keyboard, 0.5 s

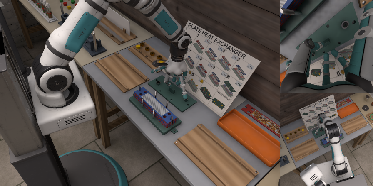R 180 816 881, 0 100 0, 78 0 63, 28, tips 0 -22 146, 113 -37 129, 13 18 147, -13 17 147, -113 -37 129. Base. Camera 886, 1 71 70, 100 -2 0

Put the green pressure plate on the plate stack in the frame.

> f2 x5 thumb 0 -1 2 index -1 1 0 middle 0 0 2 ring -1 1 2 little 0 1 0
